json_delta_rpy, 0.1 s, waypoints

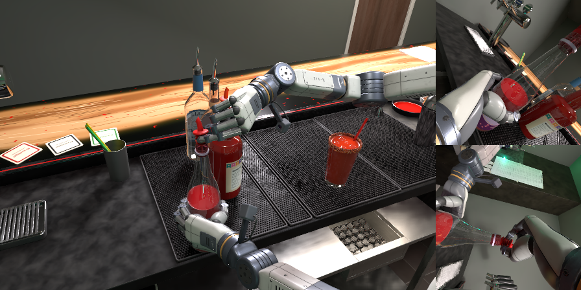R 586 104 315, 78 52 -36, -47 85 21, 6, tips 17 32 124, 16 61 126, 7 45 63, -10 43 56, -22 41 51. L 588 105 126, 37 -90 -23, -92 -38 0, 68, tips 15 -7 124, 21 -91 126, 4 -90 126, -12 -92 122, -28 -90 109. Camera 332 622 682, 33 -76 -56, -92 -39 0

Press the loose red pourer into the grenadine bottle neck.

{"right": {"position": {"x": -1.2, "y": 0.6, "z": -1.9}, "rotation": {"roll": -2.6, "pitch": -3.7, "yaw": 0.0}, "grip": 0.00, "thumb": {"thumb_x": -1.0, "thumb_y": 6.0, "thumb_z": -2.0}, "index": {"index_x": 1.3, "index_y": -8.0, "index_z": -2.1}, "middle": {"middle_x": 0.0, "middle_y": 0.1, "middle_z": 0.2}, "ring": {"ring_x": -0.3, "ring_y": 0.5, "ring_z": 0.0}, "little": {"little_x": 0.6, "little_y": -0.8, "little_z": 0.7}}, "left": {"position": {"x": -0.2, "y": 0.0, "z": -0.2}, "rotation": {"roll": -0.1, "pitch": 0.2, "yaw": 0.0}, "grip": 0.56, "thumb": {"thumb_x": -1.9, "thumb_y": -16.9, "thumb_z": -1.0}, "index": {"index_x": 0.5, "index_y": 2.1, "index_z": 0.4}, "middle": {"middle_x": 0.9, "middle_y": 9.9, "middle_z": -0.4}, "ring": {"ring_x": 0.4, "ring_y": 4.8, "ring_z": 0.1}, "little": {"little_x": -0.1, "little_y": 1.0, "little_z": 0.3}}}
